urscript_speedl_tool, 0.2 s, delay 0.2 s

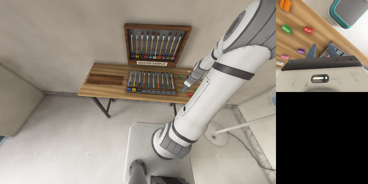R 373 592 419, -1 100 0, -81 0 -59, 41. Base. Camera 655, 0 83 56, 100 0 0

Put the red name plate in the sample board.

speedl(in_tool([0.032, -0.075, 0.052, -0.01, -0.01, 0.55]), a=5)
rq_move(161)
set_base([0.000, 0.000, 0.00])
